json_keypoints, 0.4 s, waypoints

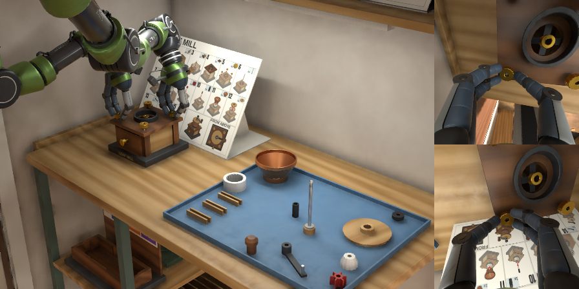R 607 65 125, 1 14 -99, 5 99 14, 18, tips 0 -19 145, 12 15 145, -12 17 146. L 496 175 125, 1 14 -99, -4 -99 -14, 19, tips 0 20 145, 12 -16 146, -12 -16 146. Base. Camera -572 -1283 880, 64 63 -44, 70 -72 -3
{"right": {"points": [605.9, 47.9, 243.9, 605.8, 46.0, 122.4, 607.5, 83.1, 127.7], "thumb": [0.0, -18.9, 144.7], "index": [11.5, 14.5, 145.4], "middle": [-11.5, 17.0, 146.1]}, "left": {"points": [495.5, 157.2, 243.9, 495.5, 155.1, 122.4, 497.2, 193.9, 128.0], "thumb": [0.0, 20.4, 144.7], "index": [11.5, -16.2, 145.7], "middle": [-11.5, -15.9, 146.1]}, "base": [0.0, 0.0, 0.000]}

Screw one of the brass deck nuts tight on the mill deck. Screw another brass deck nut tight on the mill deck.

{"right": {"points": [622.7, 56.1, 244.5, 623.5, 54.7, 123.1, 593.6, 75.5, 128.2], "thumb": [0.0, -17.2, 143.7], "index": [11.5, 14.4, 145.3], "middle": [-11.5, 14.9, 145.1]}, "left": {"points": [511.7, 165.1, 243.7, 513.1, 164.1, 122.2, 482.3, 185.8, 127.6], "thumb": [0.0, 18.0, 144.7], "index": [11.5, -16.0, 145.7], "middle": [-11.5, -14.6, 146.1]}, "base": [0.1, 0.0, 0.000]}
